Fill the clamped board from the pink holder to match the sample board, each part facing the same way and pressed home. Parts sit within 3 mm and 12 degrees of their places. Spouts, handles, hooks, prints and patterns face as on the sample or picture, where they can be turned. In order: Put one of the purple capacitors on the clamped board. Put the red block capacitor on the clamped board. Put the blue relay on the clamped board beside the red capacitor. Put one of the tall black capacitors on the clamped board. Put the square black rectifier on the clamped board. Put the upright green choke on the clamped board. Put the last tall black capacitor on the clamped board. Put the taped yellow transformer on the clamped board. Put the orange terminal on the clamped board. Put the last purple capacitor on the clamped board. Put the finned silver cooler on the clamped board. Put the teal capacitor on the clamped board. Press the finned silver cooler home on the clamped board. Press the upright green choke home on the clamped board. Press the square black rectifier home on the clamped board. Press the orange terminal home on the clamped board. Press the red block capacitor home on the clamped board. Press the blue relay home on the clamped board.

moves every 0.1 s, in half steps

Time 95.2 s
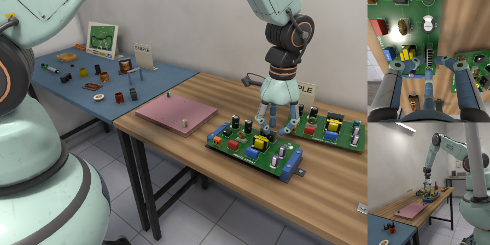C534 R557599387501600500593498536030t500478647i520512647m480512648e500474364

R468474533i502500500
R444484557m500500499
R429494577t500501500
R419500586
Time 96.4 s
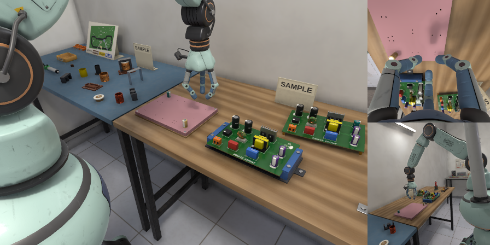C534 R509596437501600500594499535033t500476647i521513647m479513647e475469388

R415500587501502501500
R415500590
R416502589
R425506581
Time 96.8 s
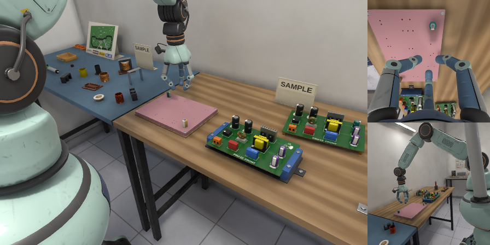C534 R492596453501600500594499534033t500476647i521513647m479513647e466472398

R437512567
R459524544
R479534522
R493532507
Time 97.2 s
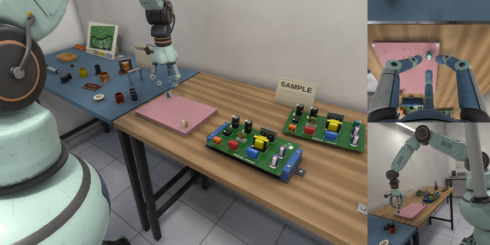C534 R480600466501600500594499534033t500476647i521513647m479513647e461479405

R499522501
R501512499
hold
hold
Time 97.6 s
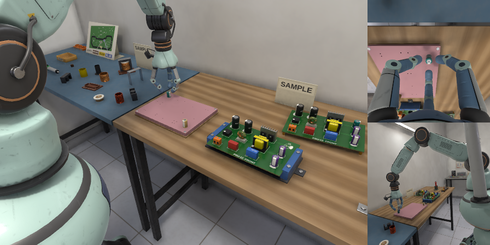C534 R480604466501600501594499535033t500476647i521513647m479513647e462481406

R500500500
Rt500506500i495497500m504497500
R500506500
R500510500t500506500i495497500m504497500
R500516500t500506500i495497500m504498500
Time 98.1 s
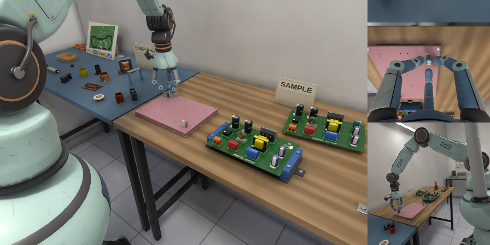C534 R480605466501600501594499535023t500481647i517510647m482510647e462481406

R500520500t500506500i495497500m504498500
R500514500t500506500i495497500m505498500
Rt500506500i495496500m505498500
R500500500t500501499i499499499m502499500
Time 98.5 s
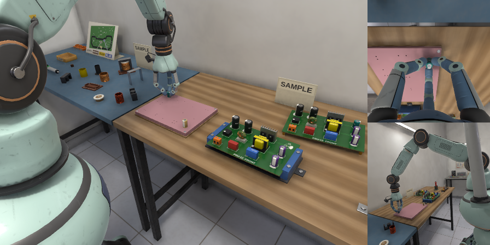C534 R480607466501600501594499535013t500487647i513508648m486508647e462483407

Rt500511494i485491491m513492492
Rt500522486i473484479m526485481
Rt500529480i465480469m534480471
Rm533481472
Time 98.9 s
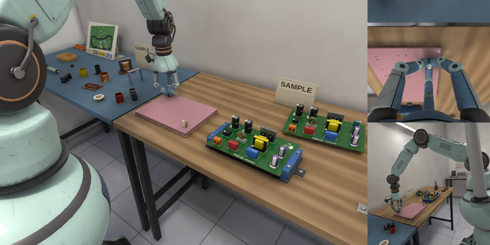C534 R480607466501600501594499535009t500489646i511506646m488507646e462483407

Rt500525483i468482473m530482475
Rt500519489i475485481m524486483
hold
R500498500
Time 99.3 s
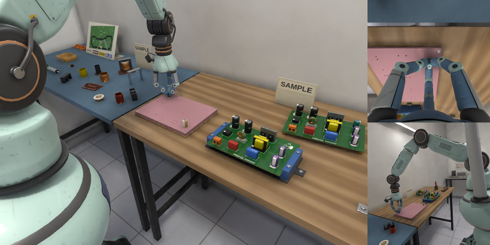C534 R480607466501600501594499535009t500489646i511506646m488507646e462483407

R501488499i474486481
R504472496
R519448482
R537430463
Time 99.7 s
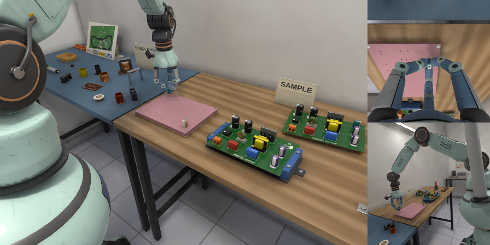C534 R482601465501600501594499535009t500489646i511507646m488507646e462479404

R559440437
R579464418t500521487i473485479m526485481
R590486409
R593496403t500519488i474486481m524486482
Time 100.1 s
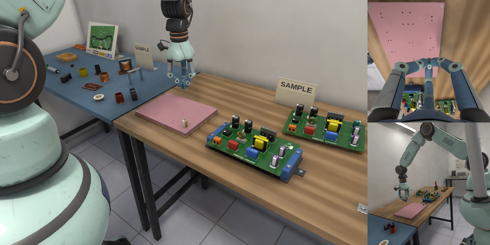C534 R498592448501600501594499535009t500489646i511507646m488507646e469469393

R593500403t500521488i473485480m526485481
R594500402t500520488m525486482
R593500403m526485481
R594500402m525486482
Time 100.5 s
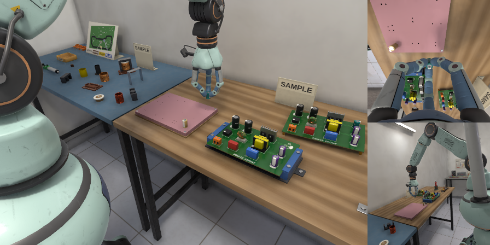C534 R518592427501600501594499535009t500489646i511507646m488507646e479466382

R593500403t500522486i471484477m527484479
R593500403t500524484i468482474m530483475
R594502402t500523485i469483475m529483477
R594502404500500497500t500520488i473485480m526485481
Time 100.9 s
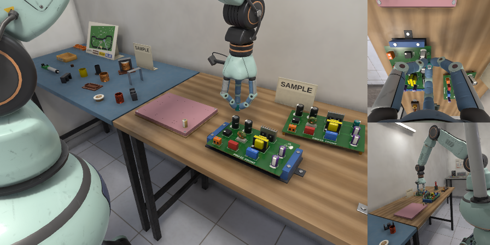C534 R539592406501600501594499535008t500490646i511507646m488507646e488467372

R596500403t500519489i474486481m525486482
R591500404t500522486i471484477m527484479
R583508413t500521488i472485479m526485481
R571516429t500520488
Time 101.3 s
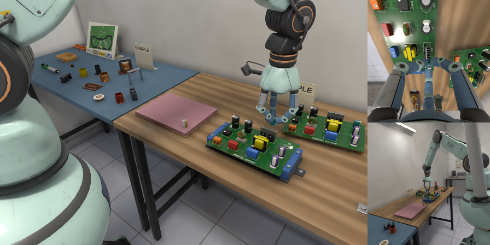C534 R558593386501600502594498535009t500490646i511507646m488507646e498471362

R546530452t500523486i470483476m529484478
R524540475t500519489i474486481m524486483
R509536492
R501526499
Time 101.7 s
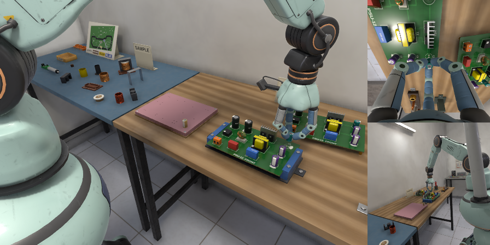C534 R565600379502600501594498535009t500489646i511507646m488507646e504478360

R499514501m524486482
hold
R500500500
hold
hold
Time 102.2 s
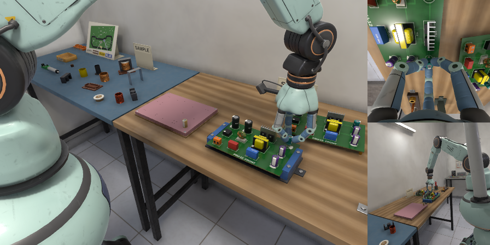C534 R565602379502600501594498535009t500489646i511507646m488507646e504479360

R499504501
R499508501499502499500
R499510499
R500508497
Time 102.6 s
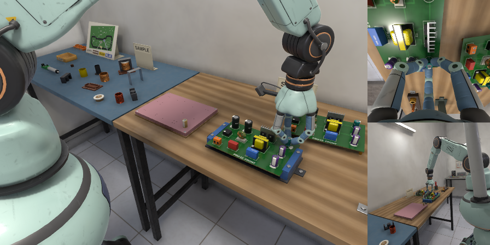C534 R565603379503600500594497534009t500489646i511507646m488507646e505479360

R503504497
R504502499
R501502501
R498502504t500520488i472485479m526485481
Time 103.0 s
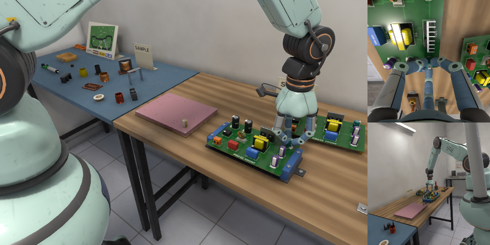C534 R565604379503600501594497534009t500489646i511507646m488507646e505480360

R497502503t500523485i469484475m529484477
R499504499t500519489i474486481m525487482
hold
R501502499
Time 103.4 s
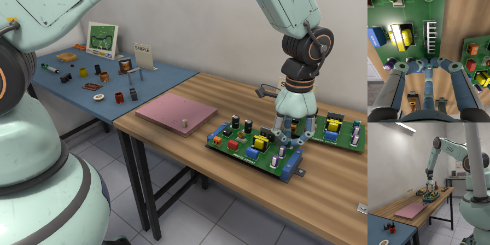C534 R565604379503600500594497534009t500489646i511507646m488507646e505480360

hold
hold
R500510500
R500518500
R500524500t500521487i471485477m527484479
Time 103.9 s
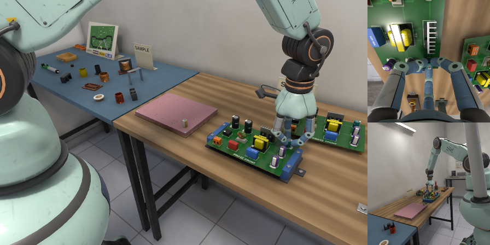C534 R565605379503600501594497534009t500489646i511506646m488507645e505480360

R500528500t500524485i468483474m530483476
R500528500t500527481i467481471m532482473
R500528500
hold
Rm532482474
R501524499t500521488i474485481m525485483
R501514499t500507496i490494495m510495495
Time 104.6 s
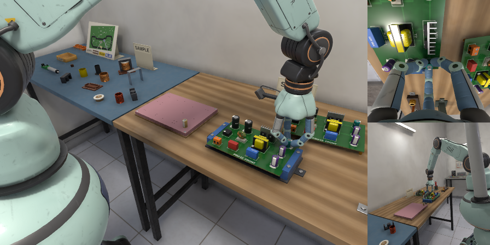C534 R565605379503600501594497534008t500490645i511506645m488507645e506481360

R500502500t500499500i501500500m499500500
R500500500t500497500i502501500m498501500
R500498500t500496500i503502500m496502500
R500486500
